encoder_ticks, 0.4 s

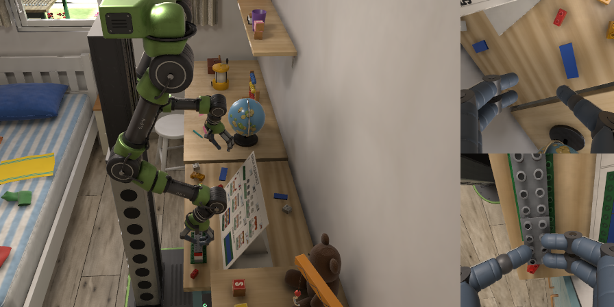R joints 2 -33 99 0 -105 -1, 130 -224 83, 0 0 -100, 100 -3 0, 10, tips 0 -14 128, 12 13 130, -12 13 130. L joints -1 -35 121 -17 -97 -34, 263 238 195, 37 -10 -93, -73 58 -35, 45, tips 0 32 146, 12 -30 146, -12 -30 146. Torso joints 816. Base. Camera 138 -1263 1305, 8 79 -61, 100 -9 2
2075,1670,3170,2043,850,2041,10,0,-14,128,12,13,130,-12,13,130,2041,1649,3424,1853,940,1663,45,0,32,146,12,-30,146,-12,-30,146,816,0,0,2048

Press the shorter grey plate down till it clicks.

2074,1675,3155,2043,859,2042,0,0,-10,127,12,9,129,-12,9,129,2041,1649,3424,1853,940,1663,44,0,31,145,12,-29,146,-12,-30,146,816,0,0,2048
